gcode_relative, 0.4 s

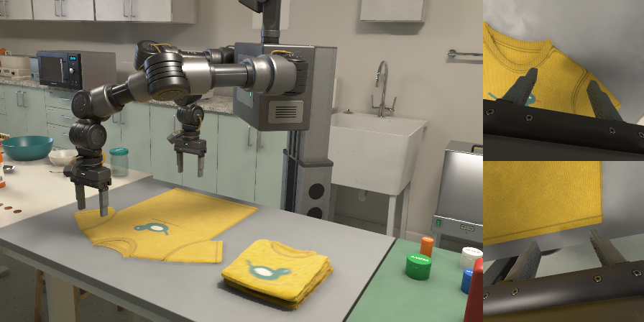R 316 -44 848, 0 0 -100, 71 -71 0, 78. L 635 268 848, 0 0 -100, 71 -71 0, 78. Base. Camera 542 1487 1318, -25 -93 -27, -97 25 3

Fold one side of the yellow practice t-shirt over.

T1 G91 G1 X-1.0 Y1.6 Z-38.9 A-0.1 B0.1 C0.1 S51.5
T2 G91 G1 X-0.7 Y1.0 Z-38.8 A-0.1 B0.1 C0.0 S51.2
